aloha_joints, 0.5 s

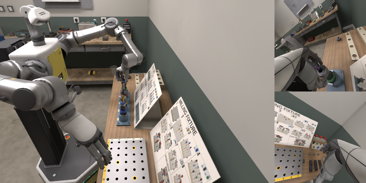R joints 45 133 -61 109 -82 43 -141, 413 -618 294, 0 0 -100, 81 -59 0, 104, tips 9 -10 133, 25 112 135, 7 113 135, -11 113 131. L joints 104 32 -107 84 -64 99 5, 524 84 157, 1 0 -100, 52 -85 0, 48, tips 13 -18 134, 25 -83 135, 6 -83 136, -12 -83 131. Torso joints 688. Base. Camera 524 -953 735, 8 83 -55, 100 -10 0
[1.819, 0.550, -1.874, 1.472, -1.123, 1.732, 0.081, 0.46, 0.013, -0.018, 0.134, 0.025, -0.083, 0.135, 0.006, -0.083, 0.136, -0.012, -0.083, 0.131, 0.793, 2.326, -1.063, 1.896, -1.427, 0.757, -2.460, 1.00, 0.009, -0.010, 0.133, 0.025, 0.112, 0.135, 0.007, 0.113, 0.135, -0.011, 0.113, 0.131, 0.688, 0.000, 0.000, 0.000]

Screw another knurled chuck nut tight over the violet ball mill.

[1.698, 0.711, -1.876, 1.407, -0.695, 1.501, 0.847, 0.47, 0.013, -0.018, 0.134, 0.025, -0.083, 0.135, 0.006, -0.083, 0.136, -0.011, -0.084, 0.131, 0.793, 2.326, -1.066, 1.896, -1.425, 0.756, -2.462, 1.00, 0.009, -0.010, 0.133, 0.025, 0.112, 0.135, 0.007, 0.113, 0.135, -0.011, 0.113, 0.131, 0.688, 0.000, 0.000, 0.000]
